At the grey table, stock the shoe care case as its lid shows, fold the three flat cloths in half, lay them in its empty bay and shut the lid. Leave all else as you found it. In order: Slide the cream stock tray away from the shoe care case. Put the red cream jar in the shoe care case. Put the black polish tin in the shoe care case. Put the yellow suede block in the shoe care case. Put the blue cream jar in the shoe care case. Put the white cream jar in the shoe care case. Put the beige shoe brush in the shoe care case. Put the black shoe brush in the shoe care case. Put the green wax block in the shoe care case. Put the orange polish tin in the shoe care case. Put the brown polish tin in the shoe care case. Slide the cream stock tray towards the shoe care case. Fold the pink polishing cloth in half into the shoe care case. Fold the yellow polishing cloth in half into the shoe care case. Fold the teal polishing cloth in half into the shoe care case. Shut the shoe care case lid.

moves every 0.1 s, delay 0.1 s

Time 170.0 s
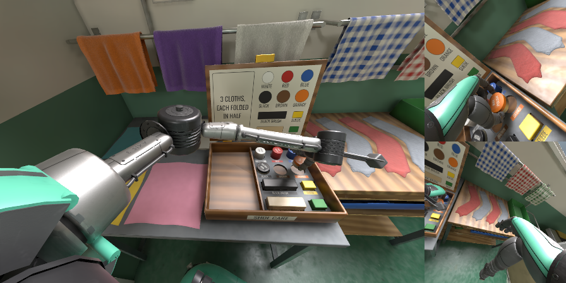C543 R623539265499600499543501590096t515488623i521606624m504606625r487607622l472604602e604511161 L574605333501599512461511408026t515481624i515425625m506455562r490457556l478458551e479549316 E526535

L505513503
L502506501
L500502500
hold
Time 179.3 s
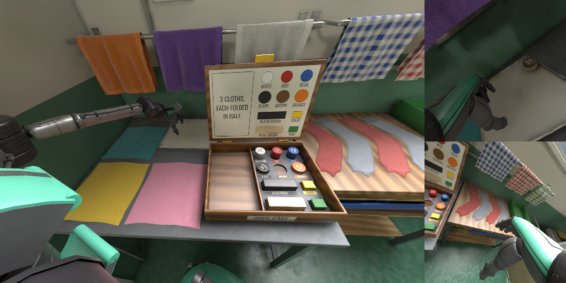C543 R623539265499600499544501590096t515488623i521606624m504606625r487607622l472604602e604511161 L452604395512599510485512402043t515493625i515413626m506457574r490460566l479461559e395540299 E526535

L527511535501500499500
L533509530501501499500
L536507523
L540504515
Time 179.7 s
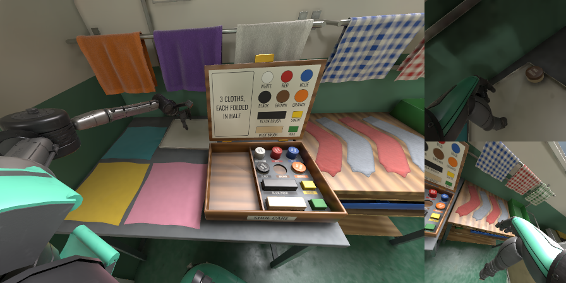C543 R623539265499600499543501590096t515488623i521606624m504606625r487607622l472604602e604511161 L462608410514599510485512402043t515493625i515413626m506457574r490460566l479461559e409544311 E526535

L540502508500501500500
L525501503
L509500501
Le500496500
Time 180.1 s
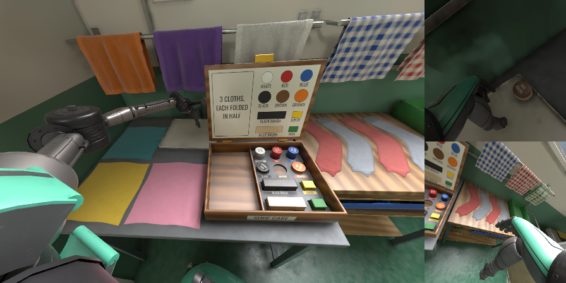C543 R623539265499600499543501590096t515488623i521606624m504606625r487607622l472604602e604511161 L476610414514599509484511402043t515493625i515413626m506457574r490460566l479461559e420546317 E526535

hold
hold
L519500501
L537501501
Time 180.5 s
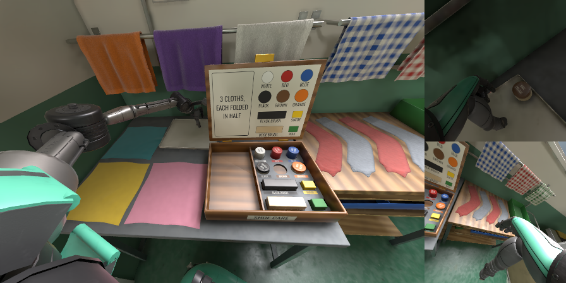C543 R623539265499600499543501590096t515488623i521606624m504606625r487607622l472604602e604511161 L477610414514599509484512402043t515493625i515413626m506457574r490460566l479461559e421545317 E526535

L540504500498501500500
L530506500497501501500
L519508500497501501500
L510509499
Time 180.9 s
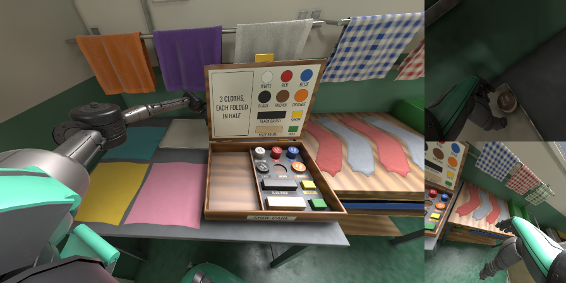C543 R622539265499600499543501590096t515488623i521606624m504606625r487607622l472604602e604511161 L490611415514599507483509402043t515493625i515413626m506457574r490460566l479461559e431547320 E526535

L503506499499500500500
L501502500
hold
hold
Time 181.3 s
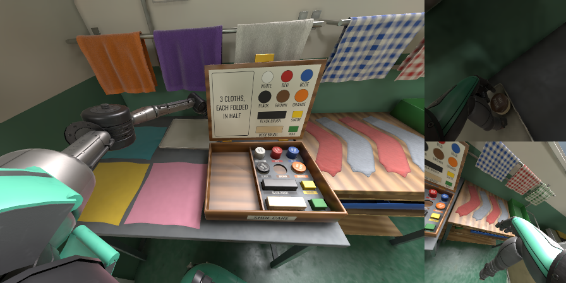C543 R623539265499600499543501590096t515488623i521606624m504606625r487607622l472604602e604511161 L493614415513599505483507402043t515493625i515413626m506457574r490460566l479461559e435549321 E526535

hold
L500502500t500499500i500501500
L501503501t500495500i500505500m500500499r500500499
L502504502t500499500i500501500m499500500r500500501
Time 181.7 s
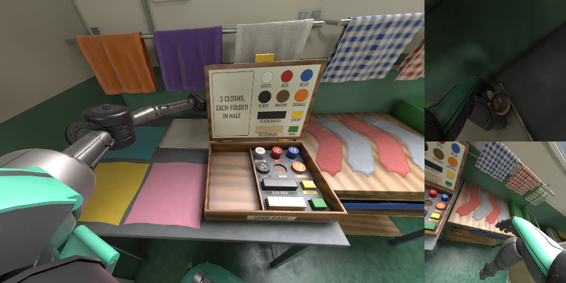C543 R623539265499600499543501590096t515488623i521606624m504606625r487607622l472604602e604511161 L493615415513599505483507402043t515493625i515413626m506457574r490460566l479461559e435549321 E526535

L502503502t500499500i500501500m499500500
L501502501t500491500i500509500m500500499r500500499l500500499
Lt500499500i500502500m501500500r500499500l500500501
Lt500496500i500505500r500500499l501500500
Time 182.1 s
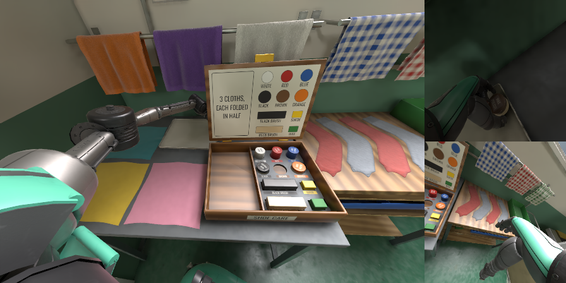C543 R623539265499600499543501590096t515488623i521606624m504606625r487607622l472604602e604511161 L494616415514599505483507402034t515487625i515420626m506457573r490460566l479461559e437550321 E526535

Lt500489498i501511498m500500497r500500497l500500498
Lt500497500i500505500m500500501r500500501l501500500
Lt500497500i500505500r500500501l500500501
Lt500495500i500506500m500500501r500500501l500500501
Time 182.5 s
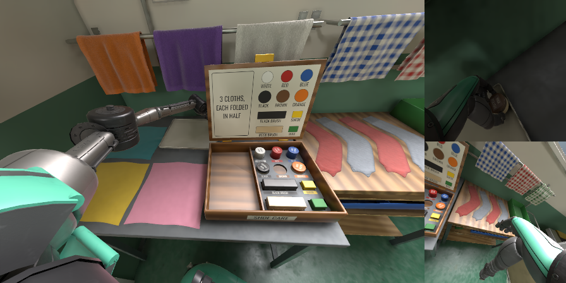C543 R623539265499600499543501590096t515488623i521606624m504606625r487607622l472604602e604511161 L494616415514599505483507402028t515484624i515424625m506457573r490460565l479461558e437550321 E526535

Lt501487498i502514497m500500497r500500497l500500498
Lt501480496i502519495
Lm500500497r500500497l501500497
Lt502478496i502520496m500500497r500500497l501499497
Lm500500497
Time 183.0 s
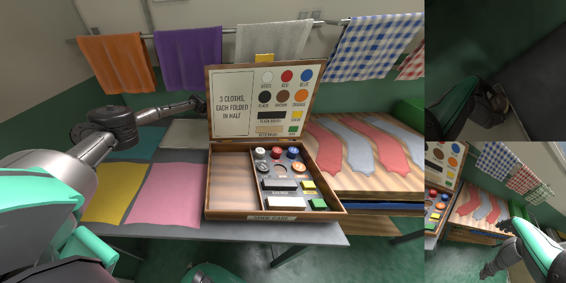C543 R623539265499600499543501590096t515488623i521606624m504606625r487607622l472604602e604511161 L494616415514599505483507402026t515483624i515426625m506457571r490460563l479461557e437550321 E526535

Lt501479496m500500497r500500497l500500498
Lm500500497r500500497l500500498
hold
Lm500500497r500499498l500499498
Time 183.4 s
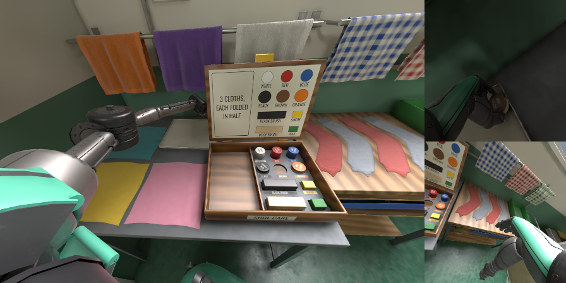C543 R623539265499600499543501590096t515488623i521606624m504606625r487607622l472604602e604511161 L494616415514599505483507402026t515482624i515426626m506457567r490460560l479460554e437550321 E526535

L499499500
L497496500
L493492500i502521495m500499498r500499499l500499499
L486489499
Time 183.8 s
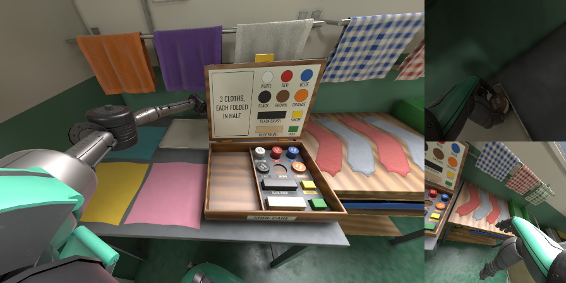C543 R623539265499600499543501590096t515488623i521606624m504606625r487607622l472604602e604511161 L493615415513599505483507402026t515482624i515426626m506457564r490459558l478459552e436549321 E526535

L479489498
L469491497m500499500r499499499e475492495
L462494497e471492492
L457496496
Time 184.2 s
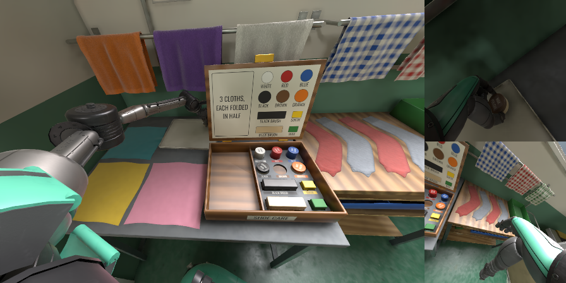C543 R623539265499600499543501590096t515488623i521606624m504606625r487607622l472604602e604511161 L483611415513599505483507402027t515482624i515426625m506455563r490458557l478458551e428547319 E526535

L457497494
L460495490
L464494485
L466492478
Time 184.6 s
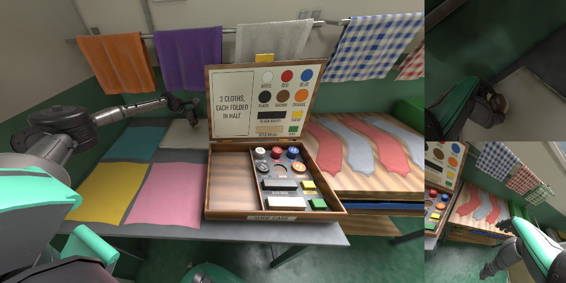C543 R623539265499600499543501590096t515488623i521606624m504606625r487607622l472604602e604511161 L466609411514599505483507402027t515482624i515426625m506455563r490458556l478458551e415545314 E526535

L468491472
L474491467
L481490465499501500500
L490489464499503500500
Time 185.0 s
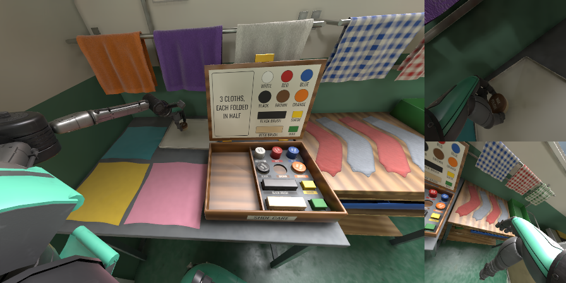C543 R623539265499600499543501590096t515488623i521606624m504606625r487607622l472604602e604511161 L453606399513599505483507402027t515482624i515426625m506455563r490458556l478458551e400542304 E526535

L498489462499505500500
L503489459499506500500
L505488457500506500500
L507488457500506500500
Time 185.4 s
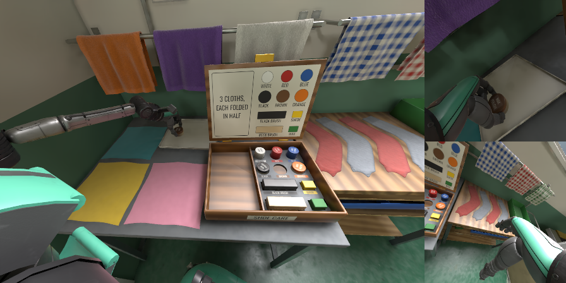C543 R623539265499600499543501590096t515488623i521606624m504606625r487607622l472604602e604511161 L452601382513599504476507403027t515482624i515426625m506455563r490458556l478458551e390538293 E526535

L509488457499506500500
L511489459499506500500
L512490463499506500500
L513492468499506500500
